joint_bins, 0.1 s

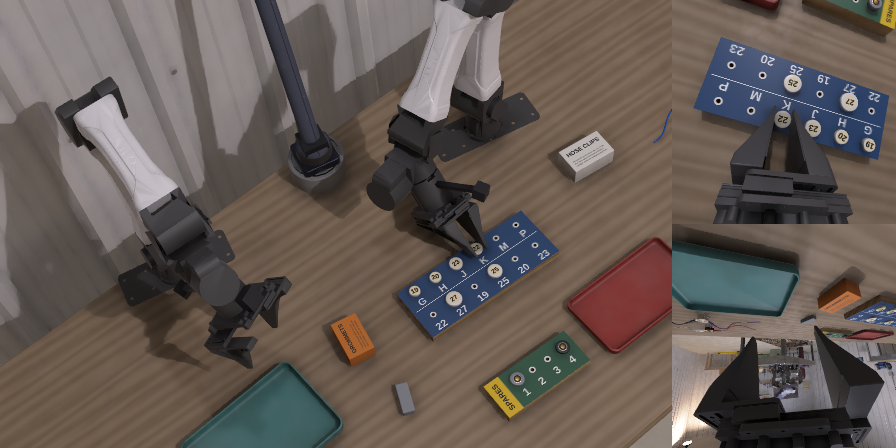R joints 10 -26 129 40 77 -26, 324 -233 125, 53 33 -78, -62 78 -9, 75. L joints 62 -6 148 28 129 -105, 292 161 36, 62 18 -76, 28 -96 0, 21. Camera 1106 -278 1649, -51 13 -85, 42 90 -11

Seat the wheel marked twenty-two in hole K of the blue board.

128 128 128 128 128 128 255 128 129 129 126 128 128 62
